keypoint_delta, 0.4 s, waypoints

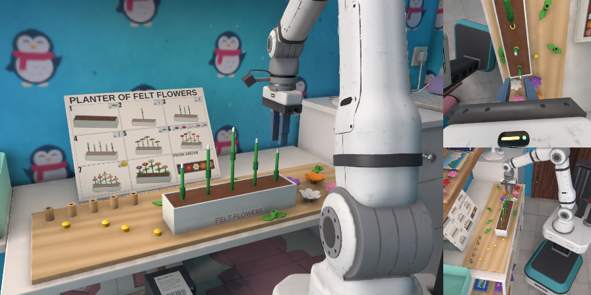R 145 259 874, 0 100 0, -36 0 93, 28. Base. Camera 454, 0 31 95, 100 -1 0

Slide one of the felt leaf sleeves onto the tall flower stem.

R499513467483500496518500503 B500500500
